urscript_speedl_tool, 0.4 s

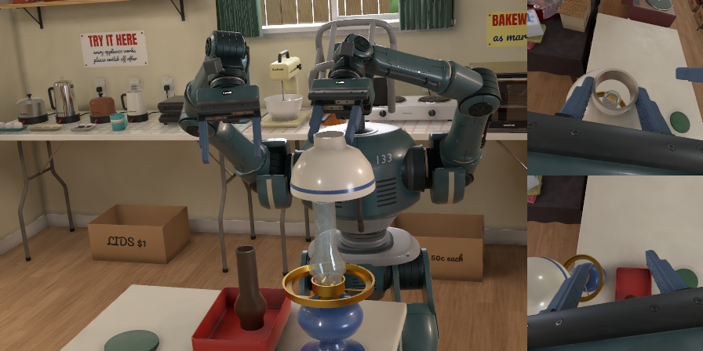R -81 319 1247, 0 82 -57, -100 0 -1, 80. L 96 304 1268, -30 57 -76, -93 1 37, 57. Base. Camera 725, -2 28 96, 100 8 0

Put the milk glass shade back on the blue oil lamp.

speedl(in_tool([0.001, 0.001, 0.000, 0.00, 0.00, 0.00]), a=5) # right
rq_move(70) # right
speedl(in_tool([-0.118, 0.019, 0.155, 0.01, 0.00, -0.01]), a=5) # left
rq_move(146) # left
set_base([0.000, 0.000, 0.000])
